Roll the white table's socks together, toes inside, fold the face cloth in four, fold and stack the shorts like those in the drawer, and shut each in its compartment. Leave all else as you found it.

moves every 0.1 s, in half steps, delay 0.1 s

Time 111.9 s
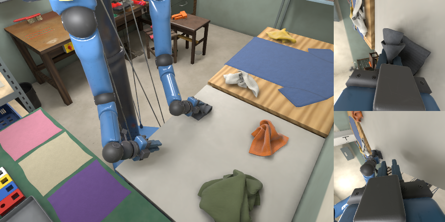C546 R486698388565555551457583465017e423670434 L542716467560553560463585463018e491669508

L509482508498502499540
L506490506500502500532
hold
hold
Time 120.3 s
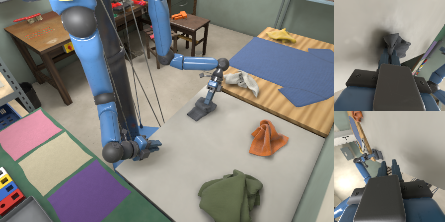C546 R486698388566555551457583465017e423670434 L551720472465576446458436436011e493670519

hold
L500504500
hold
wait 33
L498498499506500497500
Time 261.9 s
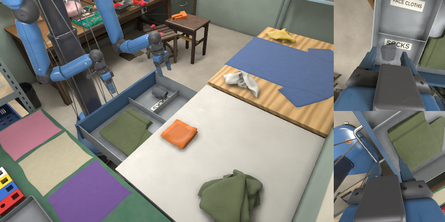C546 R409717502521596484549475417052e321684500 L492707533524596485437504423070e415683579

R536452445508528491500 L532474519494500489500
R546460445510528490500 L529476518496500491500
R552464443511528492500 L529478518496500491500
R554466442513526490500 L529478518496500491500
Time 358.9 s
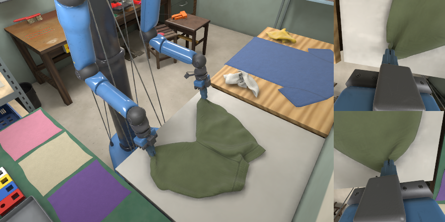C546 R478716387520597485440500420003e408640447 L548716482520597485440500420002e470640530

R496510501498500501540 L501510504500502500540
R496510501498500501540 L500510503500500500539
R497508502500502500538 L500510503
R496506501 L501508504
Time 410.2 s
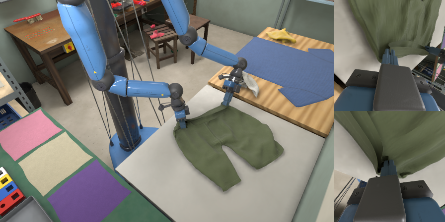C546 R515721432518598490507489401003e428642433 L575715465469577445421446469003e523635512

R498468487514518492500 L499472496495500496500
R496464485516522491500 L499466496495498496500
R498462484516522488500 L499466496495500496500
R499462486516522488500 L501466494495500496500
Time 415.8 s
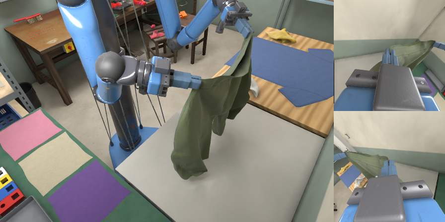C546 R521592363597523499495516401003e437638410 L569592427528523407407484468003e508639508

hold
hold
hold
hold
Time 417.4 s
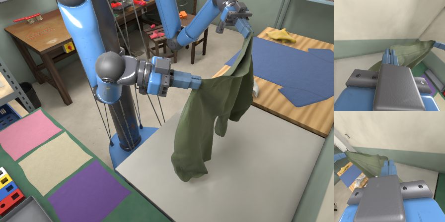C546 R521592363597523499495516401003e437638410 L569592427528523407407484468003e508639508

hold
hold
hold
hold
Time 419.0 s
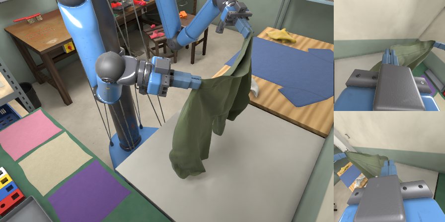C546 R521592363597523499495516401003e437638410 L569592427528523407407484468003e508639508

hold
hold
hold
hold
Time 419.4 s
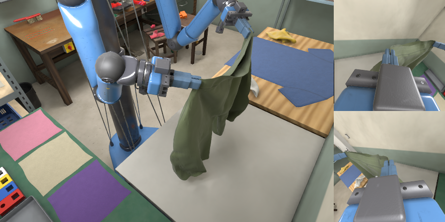C546 R521592363597523499495516401003e437638410 L569592427528523407407484468003e508639508

hold
hold
hold
hold
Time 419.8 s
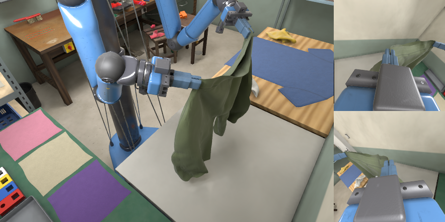C546 R521592363597523499495516401003e437638410 L569592427528523407407484468003e508639508

hold
hold
hold
hold
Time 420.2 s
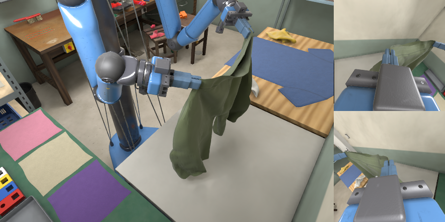C546 R521592363597523499495516401003e437638410 L569592427528523407407484468003e508639508

hold
hold
hold
hold
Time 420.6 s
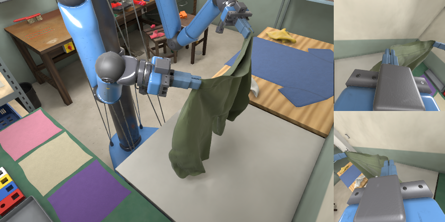C546 R521592363597523499495516401003e437638410 L569592427528523407407484468003e508639508

hold
hold
hold
hold
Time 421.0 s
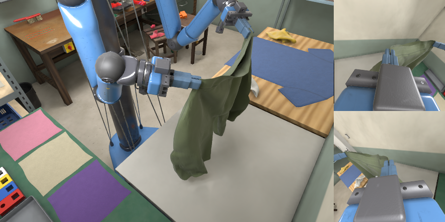C546 R521592363597523499495516401003e437638410 L569592427528523407407484468003e508639508

R497498500 L500498503
R498498497500502500500 L501498504
R496498495 L504498505
R496500495 L504498505
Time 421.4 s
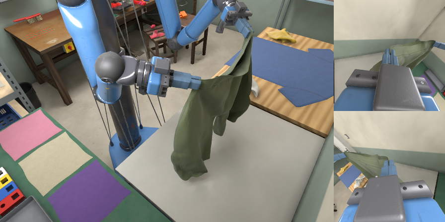C546 R520592362597523498494516401003e437638410 L570592427528523407407484468003e508639508

R496500495 L502498506
hold
R497498500 L500500503
R497498500
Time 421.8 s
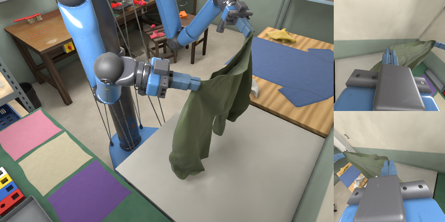C546 R520592361597523498494516401003e437638410 L570592428528523407407484468003e508639508

hold
hold
hold
hold
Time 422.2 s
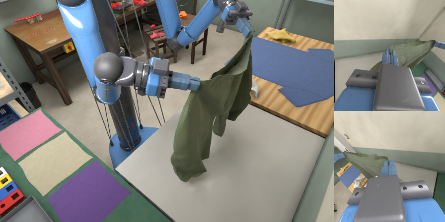C546 R520592361597523498494516401003e437638410 L570592428528523407407484468003e508639509

hold
B498500500
B490500500
B476500500
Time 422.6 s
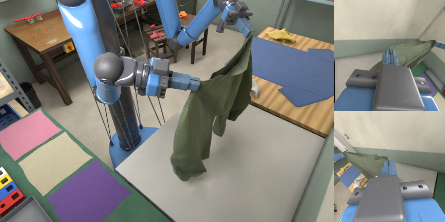C546 R520592361597523498494516401003e436638410 L570592428528523407407484468003e508639509

B462500500
B450500500
L484488515 B444500500
B441500501
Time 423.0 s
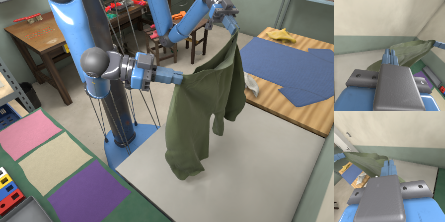C546 R506593372597523498494516401003e424638419 L556593439528523407407484468003e496639518

B443500501
L505502496 B449500500
B458500500
B469500500
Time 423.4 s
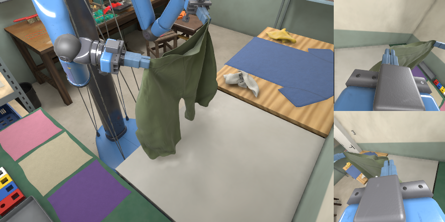C546 R484591388597522498494516401003e404638434 L534592455529522407407484468003e475639533

B482500500
hold
hold
hold
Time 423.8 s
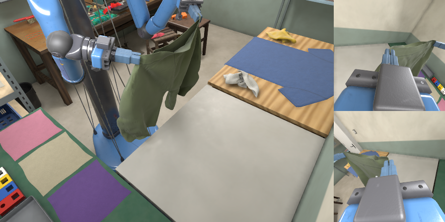C546 R478591392597522498494516401003e396638440 L529591459529522407407484468003e467639539

hold
hold
hold
hold
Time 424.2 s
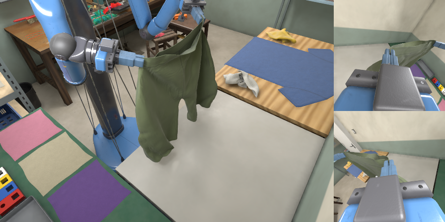C546 R481592391597523498494516401003e397638439 L531592458528523407407484468003e468639538

hold
hold
hold
hold
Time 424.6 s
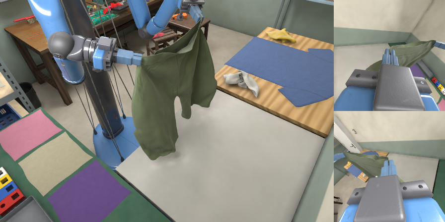C546 R480592391597523498494516401003e397638439 L530592458528523407407484468003e468639538

hold
hold
hold
hold
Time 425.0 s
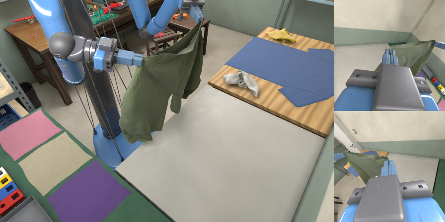C546 R480592391597523498494516401003e397638439 L530592458528523407407484468003e468639538

hold
hold
hold
hold
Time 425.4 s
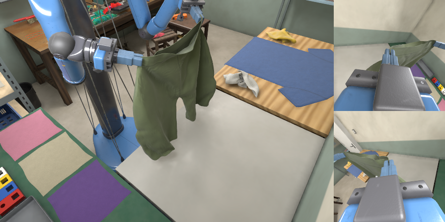C546 R480592391597523498494516401003e397638439 L530592458528523407407484468003e468639538

hold
hold
hold
hold
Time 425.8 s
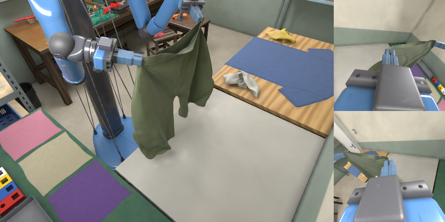C546 R480592391597523498494516401003e397638439 L530592458528523407407484468003e468639538

hold
hold
hold
hold
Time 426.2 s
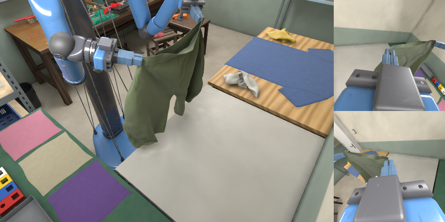C546 R480592391597523498494516401003e397638439 L530592458528523407407484468003e468639538

hold
hold
hold
hold
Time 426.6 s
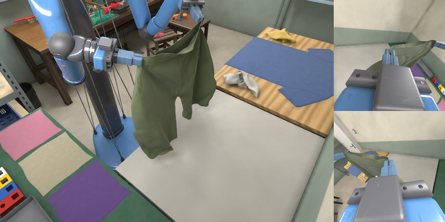C546 R480592391597523498494516401003e397638439 L530592458528523407407484468003e468639538

hold
hold
hold
hold
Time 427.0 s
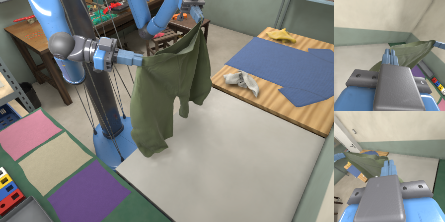C546 R480592391597523498494516401003e397638439 L530592458528523407407484468003e468639538

hold
hold
hold
hold
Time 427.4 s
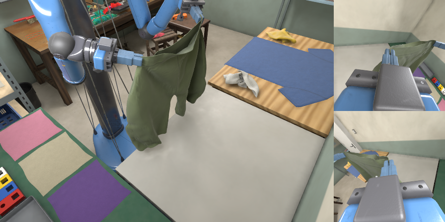C546 R480592391597523498494516401003e397638439 L530592458528523407407484468003e468639538

hold
hold
hold
hold
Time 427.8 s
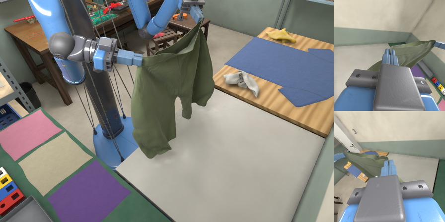C546 R480592391597523498494516401003e397638439 L530592458528523407407484468003e468639538

hold
hold
hold
hold
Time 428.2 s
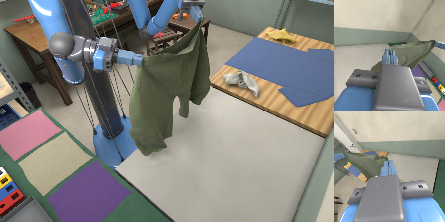C546 R480592391597523498494516401003e397638439 L530592458528523407407484468003e468639538

hold
hold
hold
hold
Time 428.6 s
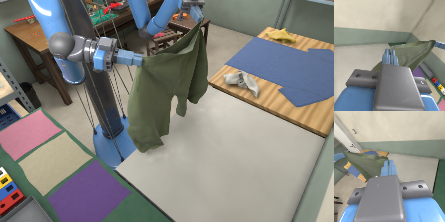C546 R480592391597523498494516401003e397638439 L530592458528523407407484468003e468639538

hold
hold
hold
hold
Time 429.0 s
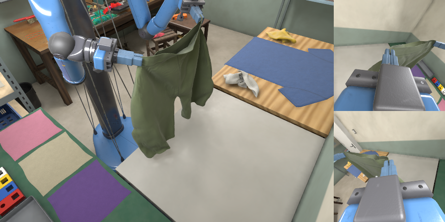C546 R480592391597523498494516401003e397638439 L530592458528523407407484468003e468639538

hold
hold
hold
hold
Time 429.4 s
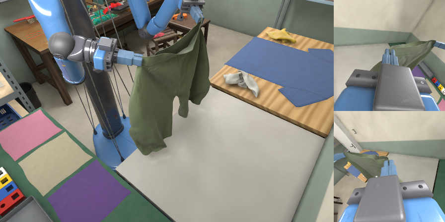C546 R480592391597523498494516401003e397638439 L530592458528523407407484468003e468639538

hold
hold
hold
hold
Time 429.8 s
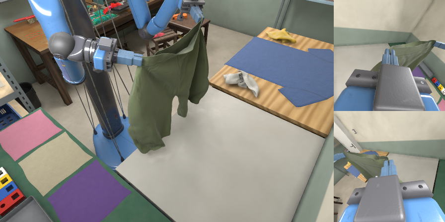C546 R480592391597523498494516401003e397638439 L530592458528523407407484468003e468639538

hold
hold
hold
hold
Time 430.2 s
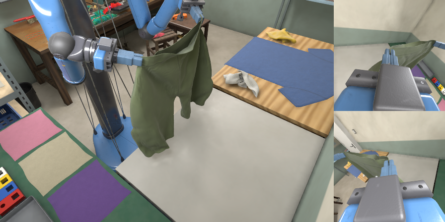C546 R480592391597523498494516401003e397638439 L530592458528523407407484468003e468639538

hold
hold
hold
hold
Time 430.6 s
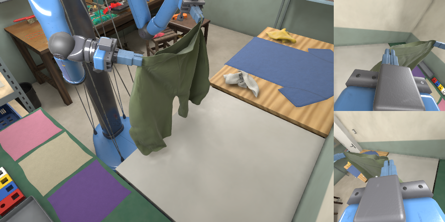C546 R480592391597523498494516401003e397638439 L530592458528523407407484468003e468639538

hold
hold
hold
hold
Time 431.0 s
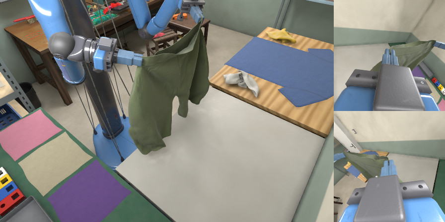C546 R480592391597523498494516401003e397638439 L530592458528523407407484468003e468639538

hold
hold
hold
hold
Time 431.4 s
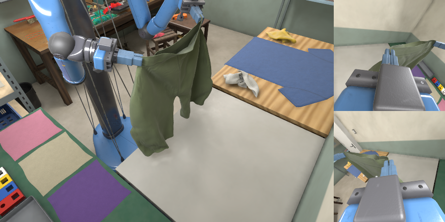C546 R480592391597523498494516401003e397638439 L530592458528523407407484468003e468639538

hold
hold
hold
hold
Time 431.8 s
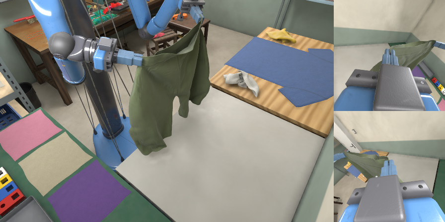C546 R480592391597523498494516401003e397638439 L530592458528523407407484468003e468639538

hold
hold
hold
hold
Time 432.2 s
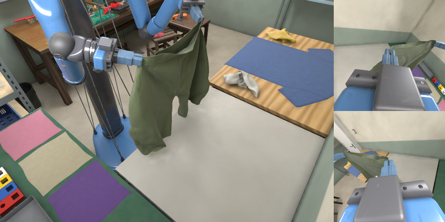C546 R480592391597523498494516401003e397638439 L530592458528523407407484468003e468639538

hold
hold
hold
hold
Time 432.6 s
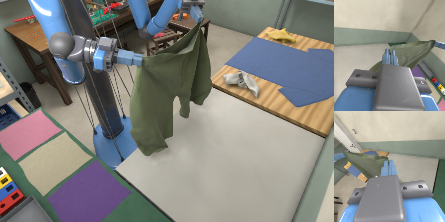C546 R480592391597523498494516401003e397638439 L530592458528523407407484468003e468639538

R494518499 L497518502
R492538499501500502500 L495538504501500502500
R489544498 L492544503
R490544497501500502500 L497542502501500502500
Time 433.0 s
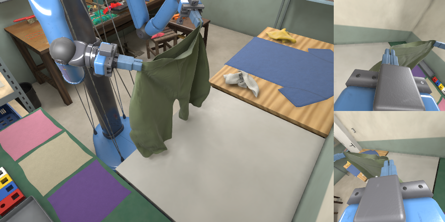C546 R479598391597523498494516402003e395639442 L530598458528523407407484468003e465640540

R502544493502500503500 L506544495502500503500
R517544485504500505500 L518544487504500505500
R524544482504500505500 L523544483504500505500
R526544481504500505500 L527544483504498505500
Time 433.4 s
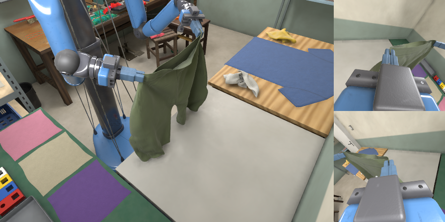C546 R480608389597526499494518402003e393640446 L532608457527526407407481468003e461641542

R528544477503500508500 L529544479505498504500
R533542473503502508500 L534542475505498504500
R536542471505504506500 L537542473506496505500
R537542470502504506500 L539542471506496505500
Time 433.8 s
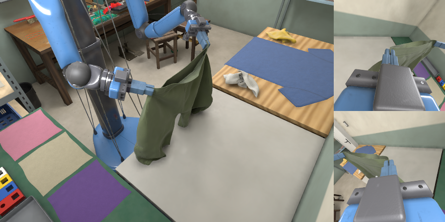C546 R488618383595531499492521403003e395639444 L539618451527530409408479466003e463640540

R537544470502502506500 L540544473506496505500
R536544471503504508500 L538544474505496506500
R534542472503504508500 L535542474505496506500
R535542474503502508500 L537542475505496504500
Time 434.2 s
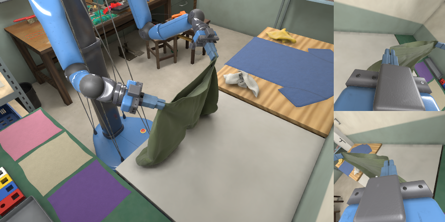C546 R496628377593536498489523403003e399638440 L547628445527536411410476463003e468639537

R533542473505502506500 L537542475505498504500
R533542473505504506500 L534542475506498505500
R534544472503504508500 L534544475506496505500
R534544472503502508500 L537544475506496505500
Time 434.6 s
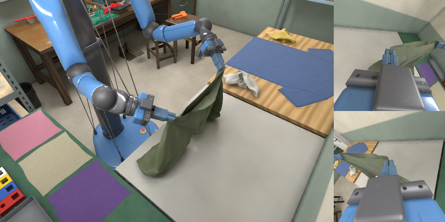C546 R504638371591540497486525404003e404635435 L555638438527540413412475461003e474637532

R533542473503502508500 L535542477506498505500
R533542473505502506500 L534542475505498506500
R532540476504502505500 L532540476504496505500
R529538476501502504500 L532538479504496502500
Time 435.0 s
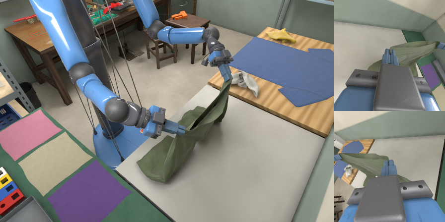C546 R513649364589545498484528405003e411631428 L564649432527545415414472458003e483632526

R528536477501502504500 L532536479504498502500
R528536477504502505500 L529536479504498505500
R529536476504502505500 L529536479504498505500
R529538476501502504500 L531538477504498502500
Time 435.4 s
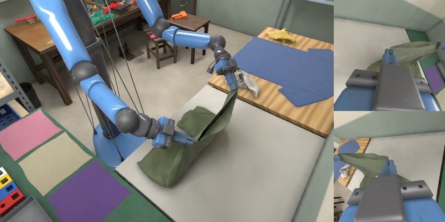C546 R519656359588548498482529406003e416627423 L570656427526548416415471457003e488628522

R529538476501502504500 L533538478504498502500
R526534478502502503500 L530534480
R515520487 L517520490501498502500
R505506496500500503500
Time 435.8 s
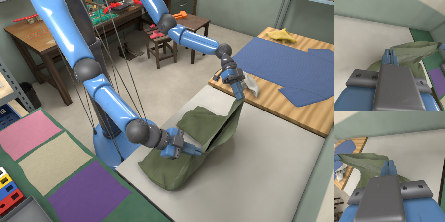C546 R526664355587550498480530406003e423619416 L577664422526550417415471456003e496621516

R498496501
L497496502500500500500
hold
hold
